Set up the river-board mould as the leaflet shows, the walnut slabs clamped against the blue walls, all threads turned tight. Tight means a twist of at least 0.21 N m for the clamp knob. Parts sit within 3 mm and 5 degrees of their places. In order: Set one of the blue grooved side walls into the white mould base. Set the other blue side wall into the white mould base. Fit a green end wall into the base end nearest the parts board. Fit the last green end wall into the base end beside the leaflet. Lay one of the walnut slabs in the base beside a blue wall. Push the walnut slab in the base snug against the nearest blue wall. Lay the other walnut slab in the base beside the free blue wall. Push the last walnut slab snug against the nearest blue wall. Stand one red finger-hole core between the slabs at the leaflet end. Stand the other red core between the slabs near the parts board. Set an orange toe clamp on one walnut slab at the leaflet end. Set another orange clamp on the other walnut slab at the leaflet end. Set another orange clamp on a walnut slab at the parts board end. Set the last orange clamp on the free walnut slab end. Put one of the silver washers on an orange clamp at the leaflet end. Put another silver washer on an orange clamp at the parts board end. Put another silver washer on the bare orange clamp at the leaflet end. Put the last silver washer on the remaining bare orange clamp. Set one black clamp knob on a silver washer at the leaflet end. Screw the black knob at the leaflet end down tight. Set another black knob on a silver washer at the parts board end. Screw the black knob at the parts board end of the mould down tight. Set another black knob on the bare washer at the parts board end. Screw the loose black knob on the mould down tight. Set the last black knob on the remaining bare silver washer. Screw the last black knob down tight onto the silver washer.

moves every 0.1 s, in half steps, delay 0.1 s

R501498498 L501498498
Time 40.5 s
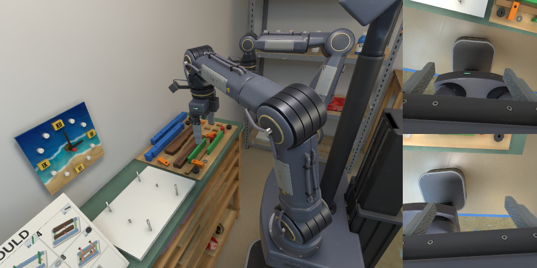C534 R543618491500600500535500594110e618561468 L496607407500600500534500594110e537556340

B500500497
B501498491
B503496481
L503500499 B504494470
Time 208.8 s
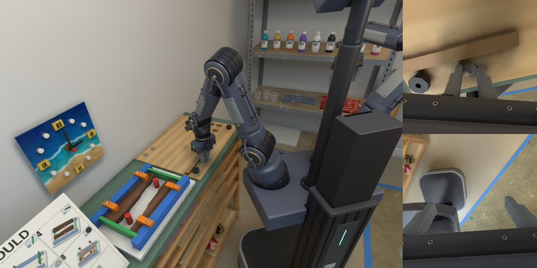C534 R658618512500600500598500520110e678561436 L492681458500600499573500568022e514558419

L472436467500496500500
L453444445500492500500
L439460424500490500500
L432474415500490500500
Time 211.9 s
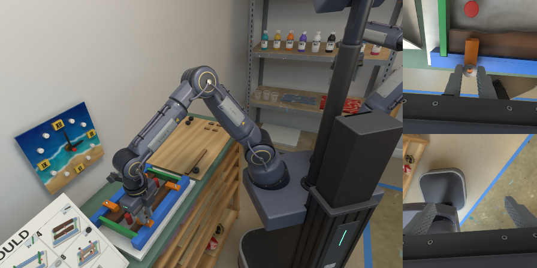C534 R658618512500600500598500520110e678561436 L445661369500600499546501589022e495569419

hold
L501502498
L503506499501500498500
L503510499e497502492
L503510499
L503510499
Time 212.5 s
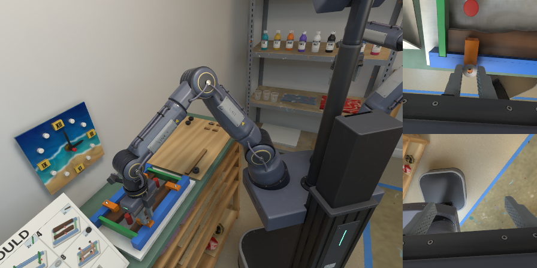C534 R658618512500600500598500520110e678561436 L445663369501600500546500589022e494569418

L502510501
L502510501
L503508499
hold
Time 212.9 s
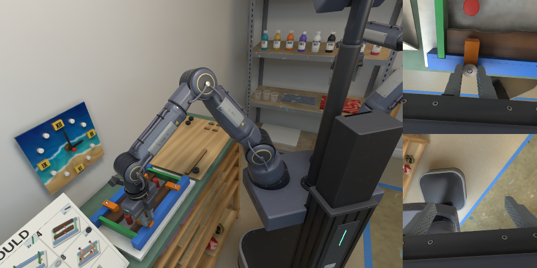C534 R658618512500600500598500520110e678561436 L445665369501600500546500589022e493569417

hold
hold
L503500499500500500511
hold
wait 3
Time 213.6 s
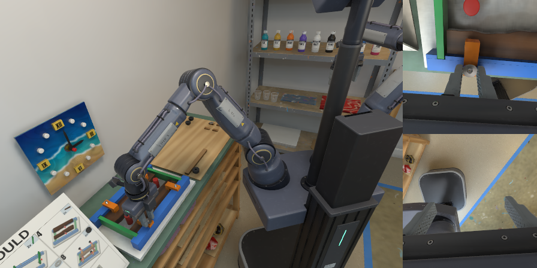C534 R658618512500600500598500520110e678561436 L445666369501600500546500589023e493570417

L500498500
hold
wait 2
L500486504
L501474512
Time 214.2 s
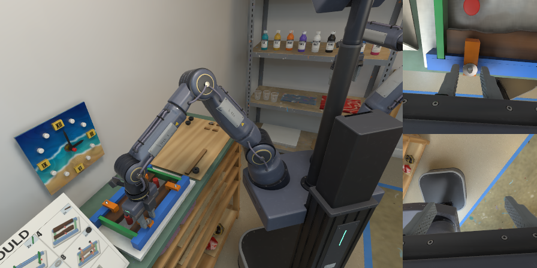C534 R658618512500600500598500520110e678561436 L445666369501600500546500589033e493570417

L501468540
L502474570
L503486597502500501500
L501498605501500503500
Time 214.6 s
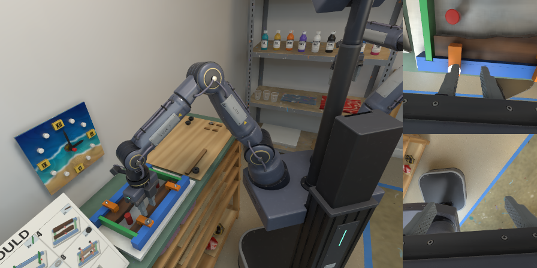C534 R658618512500600500598500520110e678561436 L445660379501600500546500589033e499565419

L497504614501500503500
L495504613
L493504612502500501500
L491504608
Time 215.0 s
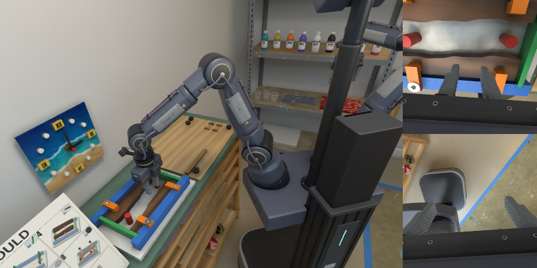C534 R658618512500600500598500520110e678561436 L444661402499600500546500589033e507561421

L489506608502500501500
L485506610503500504500
L483506609
L483504611
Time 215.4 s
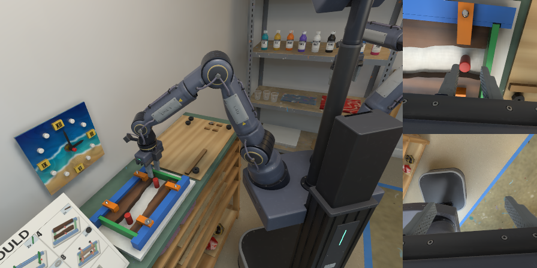C534 R658618512500600500598500520110e678561436 L441662425498600501546500589033e508561422

L480504608
L478504607501500503500
L477506609
L475504610
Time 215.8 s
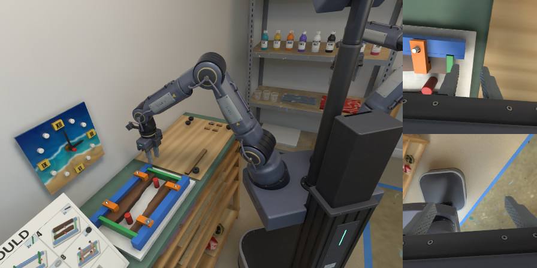C534 R658618512500600500598500520110e678561436 L437664448497600501546500589033e503563428

L474504607502500501500
L471504608
L470504605503500504500
L470506601
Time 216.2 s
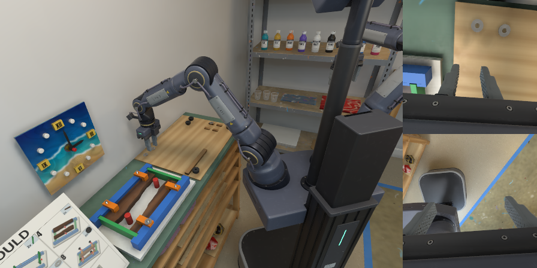C534 R658618512500600500598500520110e678561436 L430665470496600502546500589033e496569438

L475510590
L480514570
L487516541
L495516520
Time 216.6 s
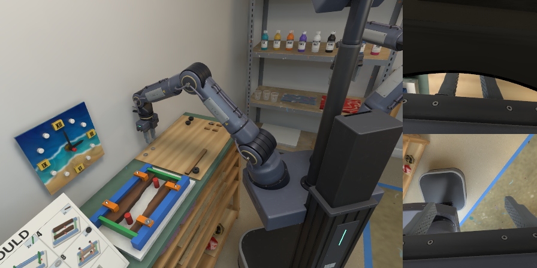C534 R658618512500600500598500520110e678561436 L425667488495600502546500589033e490577449

L499510506
hold
hold
hold
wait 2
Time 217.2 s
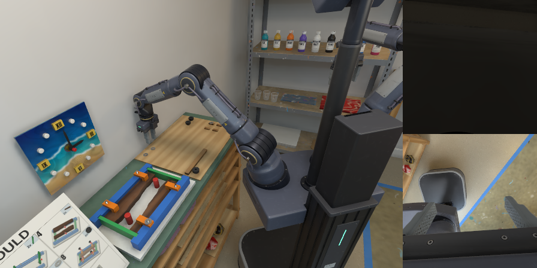C534 R658618512500600500598500520110e678561436 L425669489495600502546500589033e489579451

L502498496
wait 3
L501508498
L499520497
L499534497
L499542497
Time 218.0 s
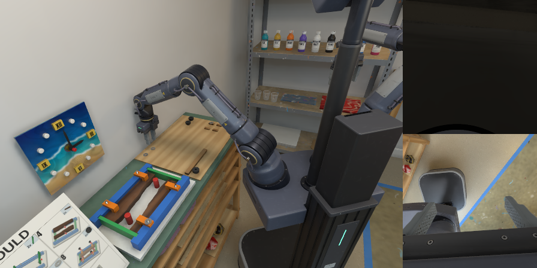C534 R658618512500600500598500520110e678561436 L425671489495600502546500589033e488579452

L501540498
L503532499
L503522499
L501512498
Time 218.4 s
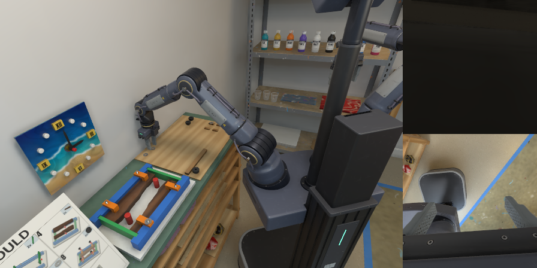C534 R658618512500600500598500520110e678561436 L424680489495600502546500589033e486583453

hold
hold
hold
L501498498502500501467
hold
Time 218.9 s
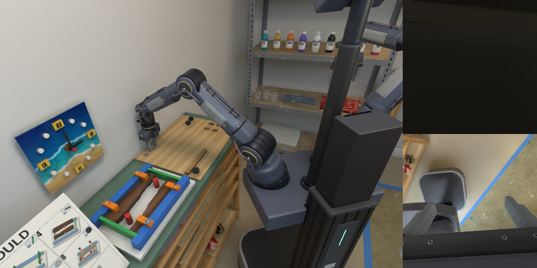C534 R658618512500600500598500520110e678561436 L424682489495600502546500589033e486583454

hold
hold
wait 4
L503486495
L502474486
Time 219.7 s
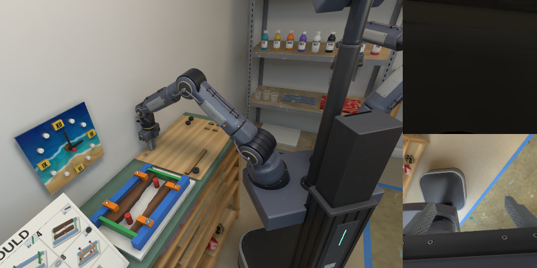C534 R658618512500600500598500520110e678561436 L424682489495600503546500589021e486583454

L498462462
L498456435
L495456412
L496462401
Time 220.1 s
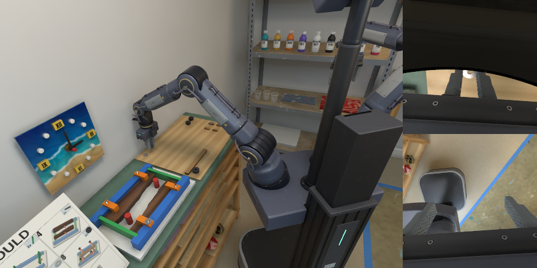C534 R658618512500600500598500520110e678561436 L424675482495600503546500589021e488578448

L496466396
L497468399
L495466394
L495466394
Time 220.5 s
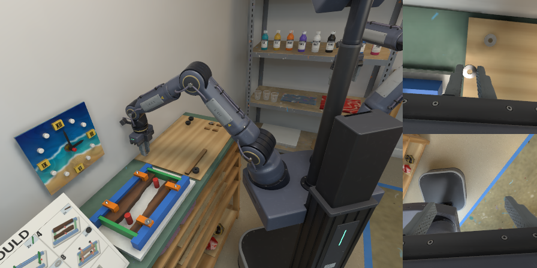C534 R658618512500600500598500520110e678561436 L423668461495600503546499589021e491572438

L495466394
L495468398
L496476410
L498486426
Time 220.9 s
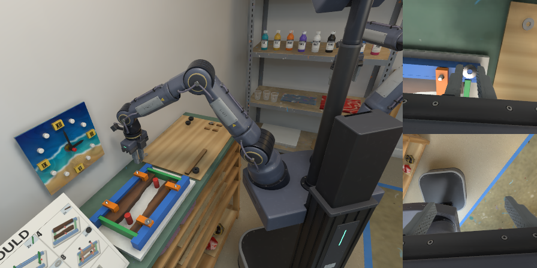C534 R658618512500600500598500520110e678561436 L422661440495600503546499589021e495568430

L499500451
L499508473
L501510489
hold
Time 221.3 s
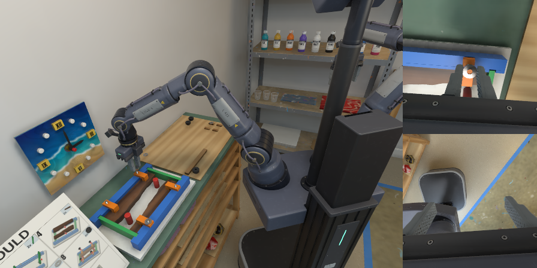C534 R658618512500600500598500520110e678561436 L421661429495600503546499589021e495568427

hold
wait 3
L502498501
hold
hold
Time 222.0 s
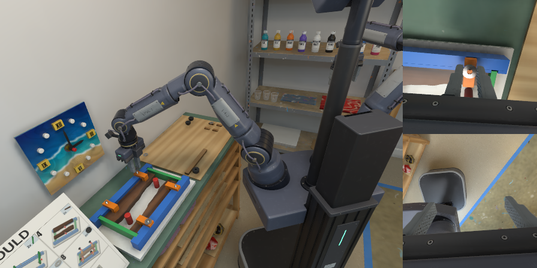C534 R658618512500600500598500520110e678561436 L421661428495600503546500589021e495568427

L500498500
hold
L500500500
L503504499
L503508499498500499500
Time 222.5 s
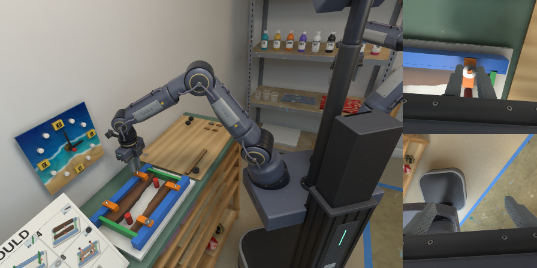C534 R658618512500600500598500520110e678561436 L421661429495600503546500589021e495568427

L504510497
L501512498
L501512498
L503510499
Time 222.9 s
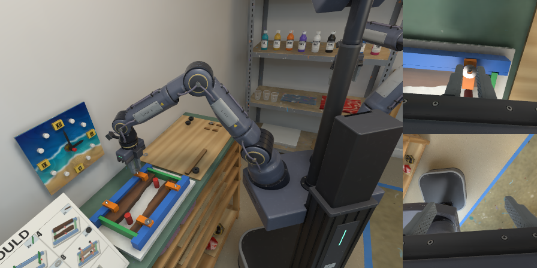C534 R658618512500600500598500520110e678561436 L421663429495600502546500589021e494569428

L503508499
L503506499
hold
hold
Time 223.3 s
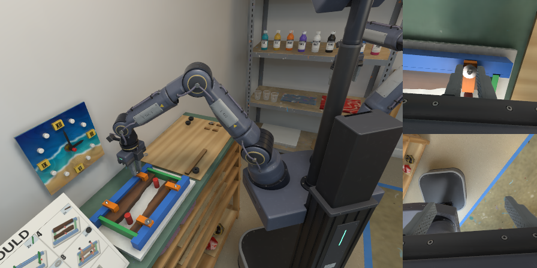C534 R658618512500600500598500520110e678561436 L422666429495600502546500589021e493570428

hold
L501498498500500500512
hold
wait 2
L502498501
